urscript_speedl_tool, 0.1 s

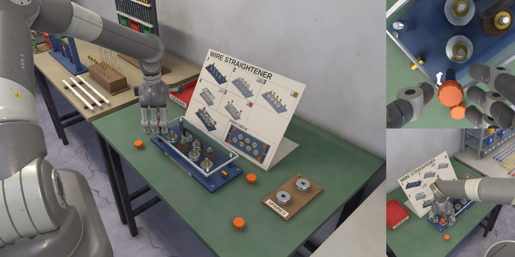R -149 634 880, 0 100 0, -3 0 -100, 40, tips 0 -33 176, 30 30 178, 0 31 178, -30 30 178. Base. Camera 725, -2 60 80, 100 4 0

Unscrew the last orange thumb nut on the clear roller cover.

speedl(in_tool([-0.001, -0.004, -0.003, 0.01, -0.01, 2.25]), a=5)
rq_move(189)
set_thumb([0.000, 0.000, 0.000])
set_index([0.000, 0.000, 0.000])
set_middle([0.000, 0.000, 0.000])
set_ring([0.000, 0.000, 0.000])
set_base([0.000, 0.000, 0.00])
